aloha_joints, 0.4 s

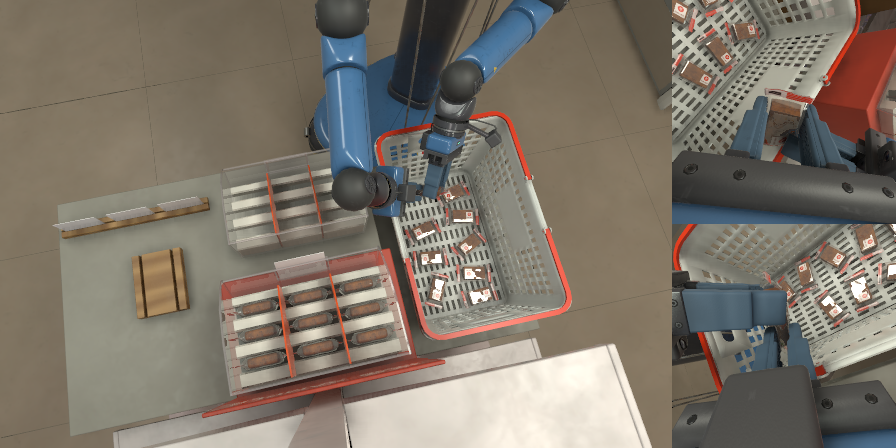R joints -32 42 45 39 -100 -72, 464 187 282, -50 41 -76, 86 37 -36, 12. L joints -13 -23 127 -25 -64 -81, 439 221 288, 69 23 -69, 73 -20 66, 35. Torso joints 666. Base. Camera 828 198 1210, -23 -13 -96, -48 88 0
[-0.221, -0.399, 2.212, -0.430, -1.119, -1.416, 0.37, -0.560, 0.731, 0.792, 0.672, -1.741, -1.257, 0.13, 0.666, 0.000, 0.000, 0.000]

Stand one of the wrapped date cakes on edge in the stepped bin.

[-0.223, -0.400, 2.213, -0.431, -1.120, -1.414, 0.59, -0.560, 0.731, 0.793, 0.672, -1.741, -1.257, 0.12, 0.666, 0.000, 0.000, 0.000]
